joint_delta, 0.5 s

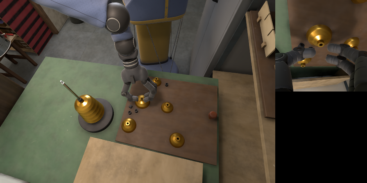R joints 121 38 -122 125 -56 -13 87, 746 -138 995, 44 12 -89, 5 99 16, 25, tips 0 -24 159, 15 23 160, -15 22 160. Torso joints 653. Base. Camera 1039 -103 1624, -47 -7 -88, 5 99 -10

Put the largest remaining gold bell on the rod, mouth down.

R487500498500504487497501t500500500i500500500m500500499 B500500500
